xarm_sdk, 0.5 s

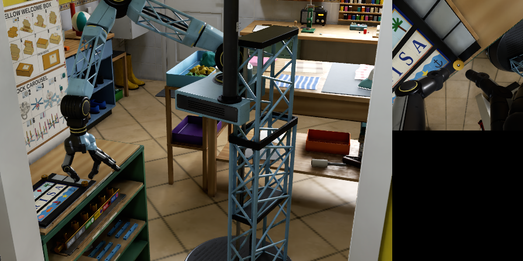R 357 565 81, 0 -1 -100, -47 -88 1, 30, tips 0 -28 175, 30 125 157, 0 26 178, -30 125 157. Base. Camera -979 1643 978, 55 -74 -40, -80 -59 -1
arm.set_servo_cartesian([357.3, 565.2, 80.8, 179.7, -0.5, -28.1])
arm.set_gripper_position(170)
arm.move_thumb(0.0, -27.9, 175.5)
arm.move_index(30.3, 124.8, 156.8)
arm.move_middle(0.0, 25.9, 178.2)
arm.move_ring(-30.3, 124.5, 157.1)
base.move(0.0, 0.0, 0.0)

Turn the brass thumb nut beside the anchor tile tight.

arm.set_servo_cartesian([340.8, 561.3, 79.5, 180.0, -0.3, -13.3])
arm.set_gripper_position(173)
arm.move_thumb(0.0, -28.2, 175.5)
arm.move_index(30.3, 125.2, 157.1)
arm.move_middle(0.0, 26.3, 178.3)
arm.move_ring(-30.3, 124.6, 157.0)
base.move(-0.1, 0.0, 0.0)
